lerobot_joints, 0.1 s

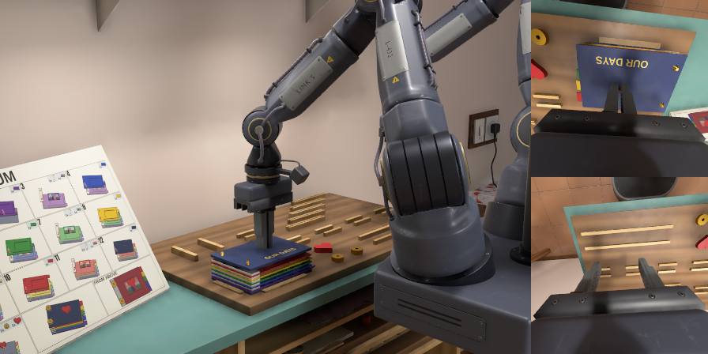R joints 2 19 9 114 -29 53 24, 398 -208 159, 0 0 -100, -1 100 0, 63. L joints -51 56 -69 115 45 45 -38, 412 205 80, 0 1 -100, -1 100 1, 5. Torso joints 580. Base. Camera -524 1078 519, 71 -67 -24, -69 -73 -2
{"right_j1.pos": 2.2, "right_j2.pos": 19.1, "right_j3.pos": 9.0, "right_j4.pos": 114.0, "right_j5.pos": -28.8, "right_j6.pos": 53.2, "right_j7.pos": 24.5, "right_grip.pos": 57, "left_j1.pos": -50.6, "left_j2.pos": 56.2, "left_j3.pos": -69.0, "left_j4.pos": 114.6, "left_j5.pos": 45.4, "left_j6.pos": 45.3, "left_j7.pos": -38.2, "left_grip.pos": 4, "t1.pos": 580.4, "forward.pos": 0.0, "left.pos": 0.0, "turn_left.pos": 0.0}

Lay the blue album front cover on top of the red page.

{"right_j1.pos": 2.2, "right_j2.pos": 19.1, "right_j3.pos": 9.0, "right_j4.pos": 114.0, "right_j5.pos": -28.8, "right_j6.pos": 53.2, "right_j7.pos": 24.5, "right_grip.pos": 57, "left_j1.pos": -50.1, "left_j2.pos": 56.5, "left_j3.pos": -68.3, "left_j4.pos": 114.7, "left_j5.pos": 45.9, "left_j6.pos": 44.6, "left_j7.pos": -38.5, "left_grip.pos": 0, "t1.pos": 580.5, "forward.pos": 0.1, "left.pos": 0.0, "turn_left.pos": 0.0}
